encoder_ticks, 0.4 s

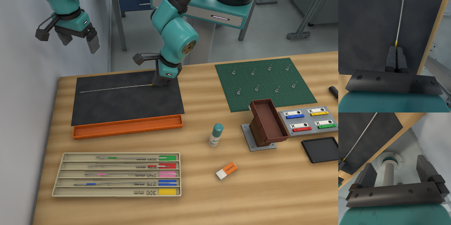R joints -8 43 91 -26 52 24, 688 -225 131, 0 0 -100, 0 -100 0, 94. L joints -17 52 102 -11 17 -37, 653 26 18, 17 -33 -93, -89 -46 0, 2. Camera 1127 255 605, -52 -21 -83, -37 93 0
1963,2536,3081,1757,2639,2326,94,1857,2643,3205,1918,2241,1627,2

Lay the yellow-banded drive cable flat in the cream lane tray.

1963,2536,3080,1757,2639,2326,94,1850,2623,3206,1924,2258,1626,0
